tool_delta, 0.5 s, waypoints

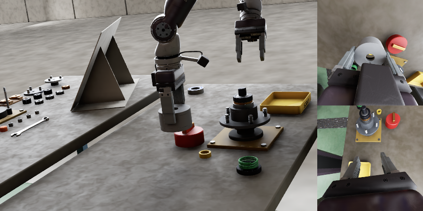R 248 333 1631, -17 77 -62, -96 0 27, 60. L -6 394 1314, 1 100 0, 31 -1 95, 83. Base. Camera 520, -3 27 96, 99 12 0

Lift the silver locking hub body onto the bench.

R500500500500500500500 L513488579501501500489 B500500500
